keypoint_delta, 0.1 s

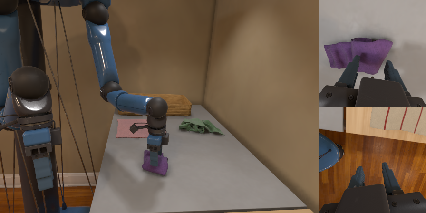R -244 322 440, 16 97 -18, 41 -23 -88, 40. L 13 444 784, 4 98 18, -23 18 -96, 56. Base. Camera 1306, 2 28 96, 100 -6 0

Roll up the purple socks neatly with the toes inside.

R500500500 L491531495499501499515501495 B500500500
